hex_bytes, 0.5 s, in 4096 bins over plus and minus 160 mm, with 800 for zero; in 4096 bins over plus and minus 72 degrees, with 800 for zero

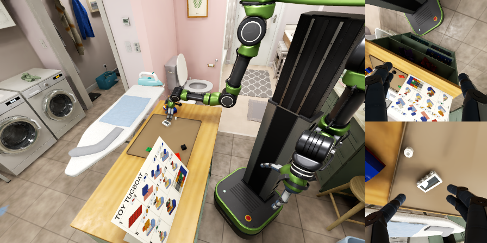R -168 802 1024, -35 93 -15, 26 -6 -96, 82, tips 0 -50 146, 12 50 147, -12 48 147. L 299 614 325, -25 92 31, -6 31 -95, 126, tips 0 75 145, 12 -74 147, -12 -74 147. Base. Camera 880, -4 65 76, 100 6 0

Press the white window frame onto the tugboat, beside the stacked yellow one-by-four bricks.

81583D94A6C873C6366DF80083A7FA8007C07ED8007E08047FB7FE802800800800000800800800800800800800800800800800800
